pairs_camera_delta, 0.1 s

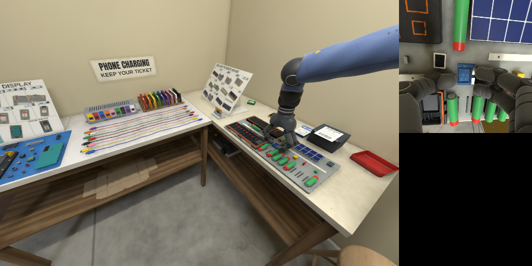R 381 64 677, 6 85 52, 49 43 -76, 27, tips 0 -26 158, 15 24 160, -15 24 160. Camera 476, 0 -80 -60

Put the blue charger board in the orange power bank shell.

position x=+0 y=+0 z=+0 grip=-8 thumb thumb_x=+0 thumb_y=+4 thumb_z=+0 index index_x=+0 index_y=-5 index_z=+0 middle middle_x=+0 middle_y=-5 middle_z=+0
